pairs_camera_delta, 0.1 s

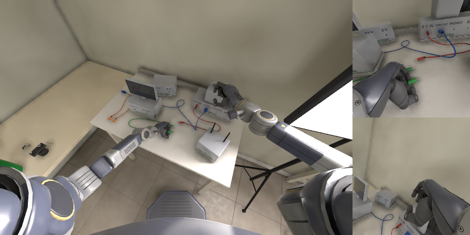R 171 -99 628, -50 -2 87, 0 -100 -2, 12, tips 17 28 107, 17 66 108, 6 43 74, -10 40 65, -21 39 59. L -43 100 875, 48 54 68, -15 82 -55, 10, tips 18 -30 106, 18 -65 107, 6 -43 74, -10 -40 66, -21 -39 60. Base. Head 0 56. Camera 778, 0 -56 -83

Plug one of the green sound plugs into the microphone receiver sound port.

R: position x=+0 y=+0 z=+0 grip=-1 thumb thumb_x=+0 thumb_y=-1 thumb_z=+0 index index_x=-1 index_y=+1 index_z=+0 middle middle_x=-1 middle_y=+0 middle_z=+0 ring ring_x=+0 ring_y=+0 ring_z=+0 little little_x=+0 little_y=+0 little_z=+0 | L: position x=+1 y=+4 z=+3 rotation rx=-0.3 ry=+0.0 rz=+0.1 grip=+1 thumb thumb_x=+0 thumb_y=+1 thumb_z=+1 index index_x=+0 index_y=+1 index_z=+0 middle middle_x=+0 middle_y=+0 middle_z=+0 ring ring_x=+0 ring_y=-1 ring_z=+0 little little_x=+0 little_y=+1 little_z=+0 | base forward=+0 left=+0 turn_left=+0.0
